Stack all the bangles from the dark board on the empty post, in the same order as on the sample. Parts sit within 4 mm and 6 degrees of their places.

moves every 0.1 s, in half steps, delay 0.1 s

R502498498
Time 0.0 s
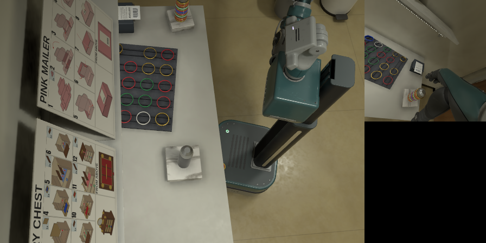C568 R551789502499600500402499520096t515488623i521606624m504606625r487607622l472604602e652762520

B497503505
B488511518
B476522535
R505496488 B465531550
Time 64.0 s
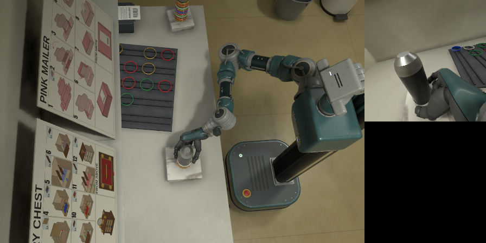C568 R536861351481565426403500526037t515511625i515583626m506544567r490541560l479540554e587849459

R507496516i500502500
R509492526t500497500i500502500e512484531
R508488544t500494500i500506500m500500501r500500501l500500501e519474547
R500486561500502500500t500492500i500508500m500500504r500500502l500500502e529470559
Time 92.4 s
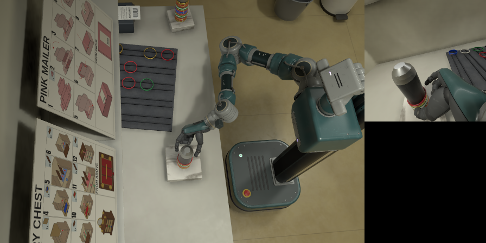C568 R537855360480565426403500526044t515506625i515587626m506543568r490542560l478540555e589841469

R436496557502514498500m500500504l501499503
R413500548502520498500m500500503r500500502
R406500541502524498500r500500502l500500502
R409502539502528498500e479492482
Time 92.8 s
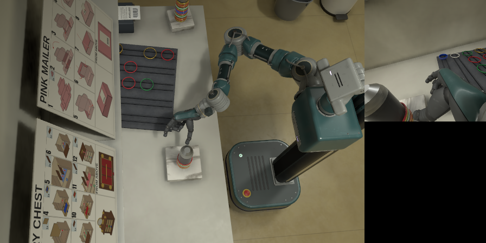C568 R522854372472566430407501537051t515502625i515592626m506543573r490541564l479539558e589838471

R409502539502532498500l500500501e474492475
R407500539504534499500r500499501e472498466
R407502537505534497500e469500459
R410502535505536497500r500499501e466498455
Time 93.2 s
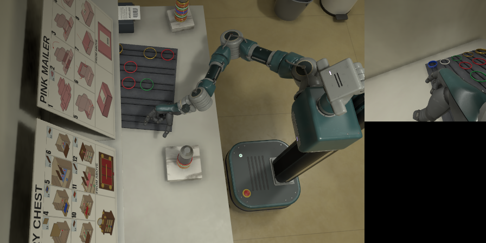C568 R498855382457568441420502560051t515502625i515592626m506543574r490541565l478539559e583837464

R409502537504536499500e465496450
R407500537504536499500e464492446
R407500537504534499500e463488440
R408502535504532499500e464486436
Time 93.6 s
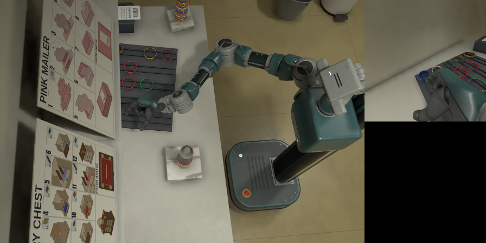C568 R477856391445570455438501578051t515502625i515592626m506543574r490540566l478539559e575835453

R410502535504530499500e464480432
R416512535502524498500
R425522530502520500500
R449538521502514500500
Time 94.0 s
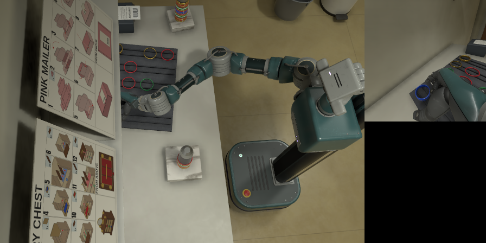C568 R460858398440572466451501587051t515502625i515592626m506543574r490540566l478539559e569832439

R472544509
R489540504502502502500
R498528502
R502516498
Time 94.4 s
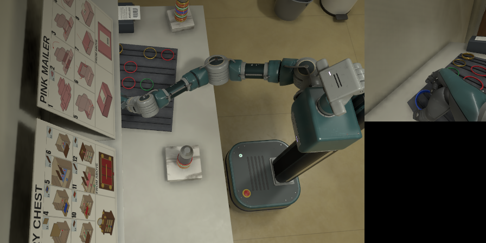C568 R454866401438572469456500590051t515502625i515592626m506543574r490540566l478539559e568834434

hold
hold
hold
R502512500t500504500i500496500
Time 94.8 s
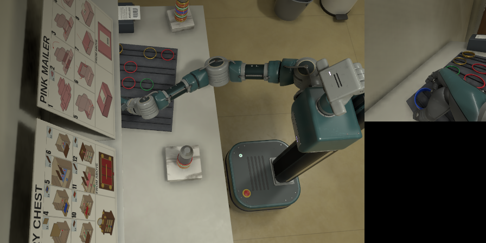C568 R454868401438572469456500590051t515502625i515592626m506543574r490540566l478539559e568834433

R502526502t500509500i500491500
R502530502500502498500t500510500i500490500
R502520500t500501500i500499500
R505510497500500500500t500505500i500496500m500500497r500500498l501501498
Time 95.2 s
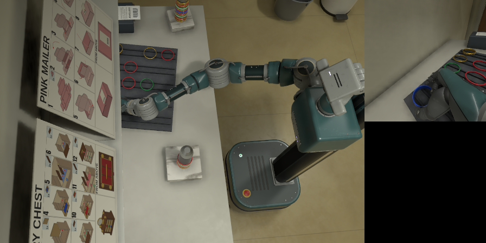C568 R454873401438572470456500590038t515510625i515584626m506543574r490540566l478539559e569836432

Rt500502500m500500501r500500501l501500500
R502498500t500502500i500497500m500500501r500500501
Ri500500499r500500501
R502498498t500505499i500496499m500500498r500500498l500500499
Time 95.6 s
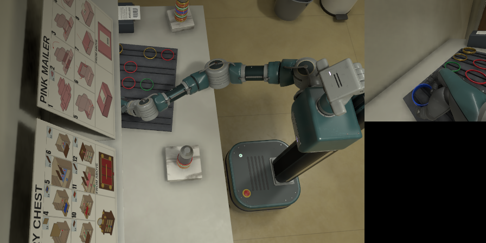C568 R454874402438572470456500590037t515511625i515583626m506543574r490540566l479539559e569837432

Ri500495500m500500497r500500497l500500497
Rt501507499i501493500m500500497r500500497
Ri501492500m500500497r500500497l501500497
R502496498m500500497r500500497
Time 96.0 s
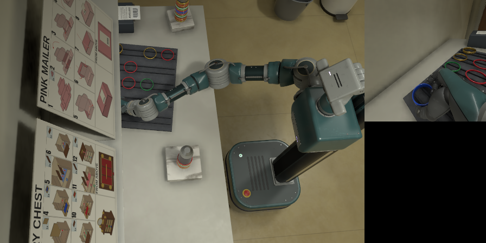C568 R454874402438572470456500590035t515512624i515582625m506543571r490540563l479539556e569837432

R502484498m500500497r500500497l500501498
R505470497m500500497l500501498e495484505
R511452494500498500500
R518438489500494500500t500506500i500494500m500501498r500501499l500501499
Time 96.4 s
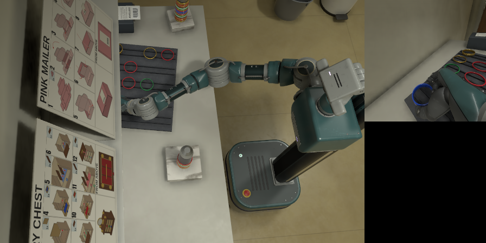C568 R455868401438572469456500590035t515512624i515582626m506543567r490540560l479540554e568834434

R534428480498490502500
R551426469498484502500r500501499
R567432460498480502500e512490551
R574442453498478502500r500501500e515492550
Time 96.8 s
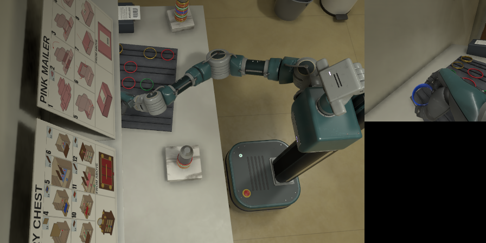C568 R466852394441571461445501583036t515512624i515582626m506544566r490541559l479541553e570832444

R579448452498476502500e516494546
R579452452498472502500
R579450450498470502500
R579450450498470502500
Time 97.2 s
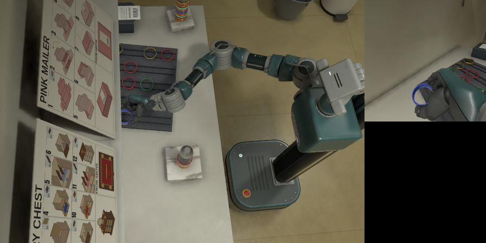C568 R481842385448570451432501573036t515512624i515582626m506544566r490542559l479541553e574831453

R579450450496470501500
R579452452496470501500e511486529
R579452450497470504500e508484524
R581454451497470504500e505486515
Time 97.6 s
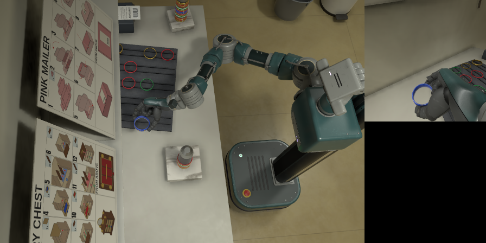C568 R500831373460567438416500554036t515512624i515582626m506544566r490542559l479541553e576829458

R581458449496472501500e504492511
R581460449496472501500e501490506
R584464447498474502500
R584470447498476502500
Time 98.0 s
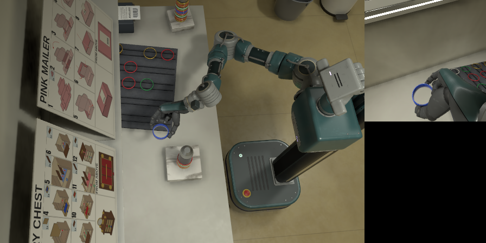C568 R518823362472565430407500537036t515512624i515582626m506544566r490542559l479541553e576827459

R582480447498480502500
R575490451500484502500
R563498459500488500500
R551506467498492500500e496502491
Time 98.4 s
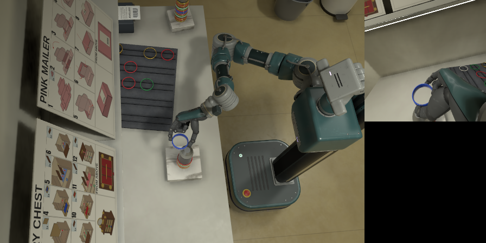C568 R532821353479565427404500528036t515512624i515582626m506544566r490542559l479541553e574827455

R535512478e499504494
R521514488
R509510494
hold
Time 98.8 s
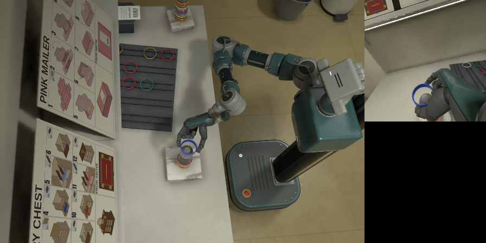C568 R537824350480564426403500526036t515512624i515582626m506544566r490542559l479541553e574828454

hold
R500510498
R498522498
R498534498
R500540498
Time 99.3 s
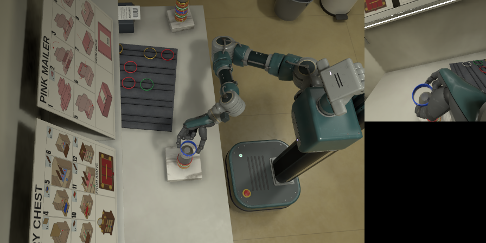C568 R536828350480564426403500526036t515512624i515582626m506544566r490542559l479541553e575831455

R504552501502500500500
R504560501
R504560501e520528514
R502560498t499506500m500500501e518522514
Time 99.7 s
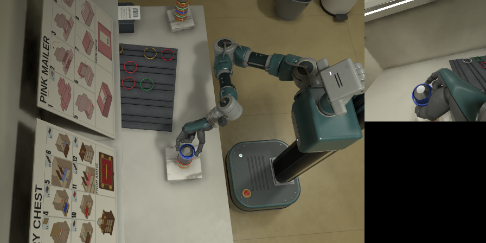C568 R536840351480565426403500526036t515512624i515582626m506544566r490542559l479541553e578838457

R502552500e518524510
R504546499i501493499m500500499r500500499e517524507
R504538499m500500499
R502530498
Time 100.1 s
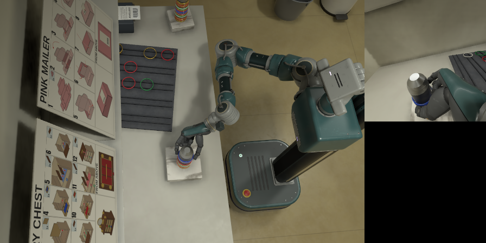C568 R536849351480565426403500526036t515512625i515582626m506544566r490542559l479541553e582842458

R502522498
R502514498
hold
hold
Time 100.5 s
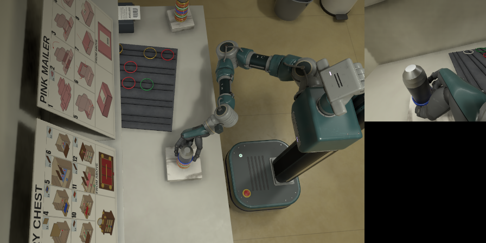C568 R536854351480565426403500526036t515512625i516582625m506544566r490542558l479541553e583844459

R502500498
hold
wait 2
R504498501t500503500i500497500
R504498503t499500500i500499500
